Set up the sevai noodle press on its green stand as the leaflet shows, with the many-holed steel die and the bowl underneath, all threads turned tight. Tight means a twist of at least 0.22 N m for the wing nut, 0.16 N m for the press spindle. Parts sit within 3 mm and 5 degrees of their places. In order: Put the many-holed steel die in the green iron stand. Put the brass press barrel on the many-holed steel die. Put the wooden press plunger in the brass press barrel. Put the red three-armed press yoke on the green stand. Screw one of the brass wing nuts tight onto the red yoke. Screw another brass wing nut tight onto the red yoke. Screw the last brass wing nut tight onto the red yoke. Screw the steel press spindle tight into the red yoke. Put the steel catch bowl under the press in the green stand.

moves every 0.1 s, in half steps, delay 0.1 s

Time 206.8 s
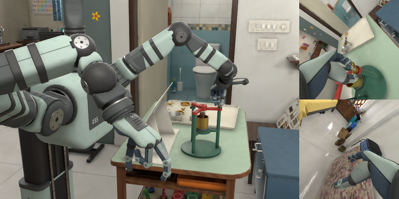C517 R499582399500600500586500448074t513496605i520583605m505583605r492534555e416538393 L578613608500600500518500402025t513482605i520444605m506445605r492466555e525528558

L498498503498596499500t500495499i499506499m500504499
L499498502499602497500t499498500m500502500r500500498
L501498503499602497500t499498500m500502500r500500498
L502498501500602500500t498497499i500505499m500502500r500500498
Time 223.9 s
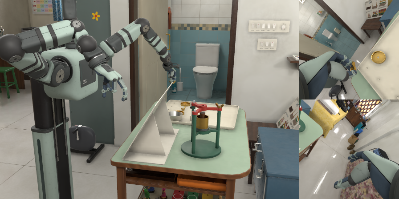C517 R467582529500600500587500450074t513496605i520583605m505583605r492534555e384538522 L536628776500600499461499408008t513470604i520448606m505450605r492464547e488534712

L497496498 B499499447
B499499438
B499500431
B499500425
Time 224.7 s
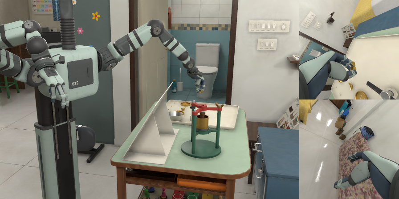C517 R420582511500600500563500422074t513496605i520583605m505583605r492534555e340538534 L574628715500600499430500429008t513470604i520448606m505450605r492464547e506533674

B499500421
B499500425
L501500503 B499500431
B499500439
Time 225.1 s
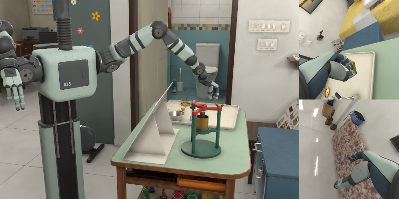C517 R388582509501600500543500410074t513496605i520583605m505583605r492534555e316538550 L585627673500600500416500447008t513470604i520448606m505450605r492464547e509533648

B499500448
B499500457
Lt500488496m500505498 B499499467
B500500479
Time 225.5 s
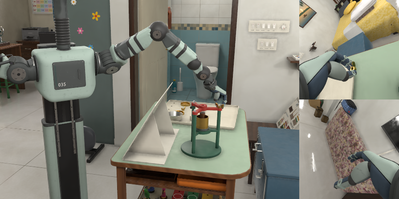C517 R367582512500600500528500404074t513496605i520583605m505583605r492534555e302538564 L587627643500600500408500460008t513470604i520448606m505450605r492464547e509533630

B500500491
hold
hold
hold
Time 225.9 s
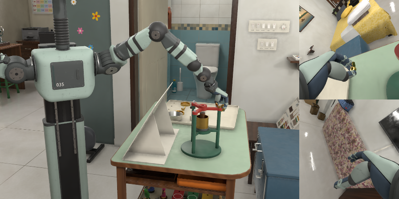C517 R362582513500600500525500403074t513496605i520583605m505583605r492534555e299538567 L587627635500600500407500464008t512470604i520449606m505450605r492464547e508533626

hold
hold
L496466499t502488496i499508497
L490434493500502500500
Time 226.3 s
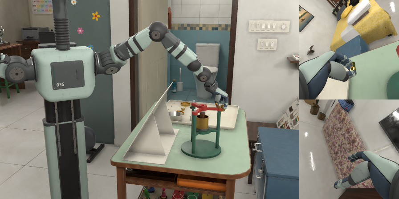C517 R362582513500600500525500403074t513496605i520583605m505583605r492534555e299538567 L587627636500600500407500464008t512470604i520449606m505450605r492464547e508533626

L475406476500506500500
L458396459500510500500
L438402438500514500500
L425420425500518500500
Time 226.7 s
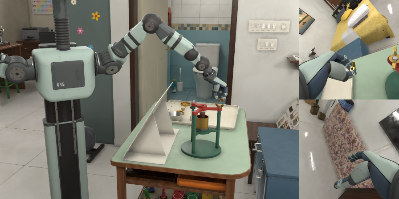C517 R362582513500600500525500403074t513496605i520583605m505583605r492534555e299538567 L583611631500600499405500468008t512470604i520449605m505450605r492464547e499522626

L419442413502520501500
L415460408502520501500
L412478409500520500500t503488496
L416492411500520500500
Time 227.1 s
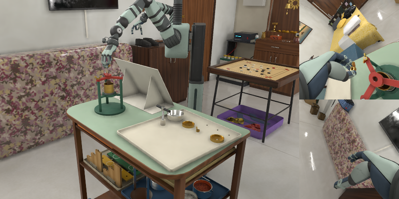C521 R471569837500600500406500535074t513496605i520583605m505583605r492534555e551525858 L437585612500600500540500592008t512470604i520449605m505450605r492464547e492499678

L478510604500518500500
L482526582500516500500
L490538550502510500500
L496540524
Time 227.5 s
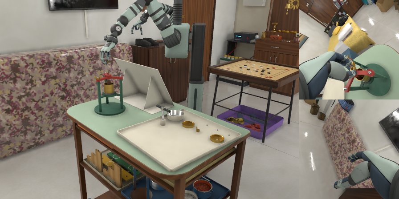C521 R471569837500600500406500535074t513496605i520583605m505583605r492534555e551525858 L432587634500600499551501586008t513470604i520449605m505450605r492464547e494498690

L500530506
L502518500
L502506498
hold
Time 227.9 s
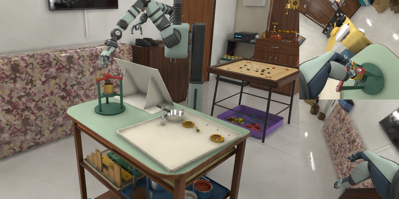C521 R471569837500600500406500535074t513496605i520583605m505583605r492534555e552525858 L431593637500600500553500585008t513470604i520449605m505450605r492464547e491500691

hold
hold
hold
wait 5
L502504498
